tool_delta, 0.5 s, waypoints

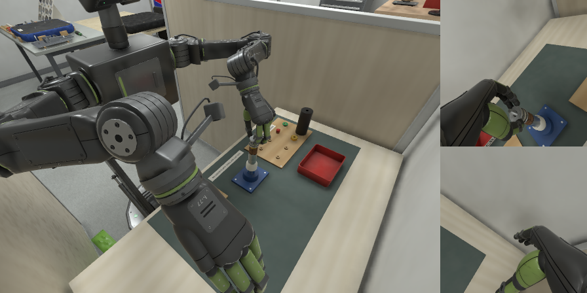R -2 335 130, 0 100 0, 77 0 -64, 96, tips 15 -12 123, 21 106 124, 4 106 125, -13 107 122, -28 104 102. L 95 444 516, 1 100 -2, -51 2 86, 25, tips 16 -26 124, 24 -65 125, 6 -67 126, -10 -41 57, -21 -41 52. Base. Camera 645, -2 68 73, 100 3 0

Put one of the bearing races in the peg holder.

R500500500500500500500 L468505456500500500485t499489497i499504499m500508497r500499499l501500500 B500500500
